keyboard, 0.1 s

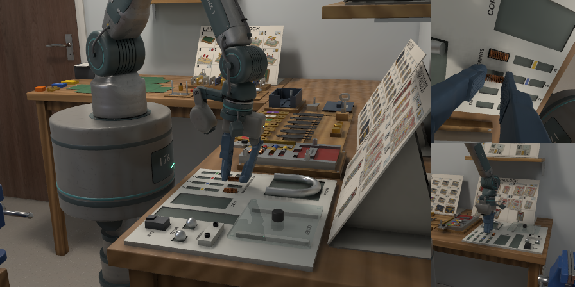R 19 387 1052, -14 99 6, -94 -15 32, 26. Base. Camera 423, -1 29 96, 100 3 0

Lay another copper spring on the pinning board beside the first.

> a1 x6
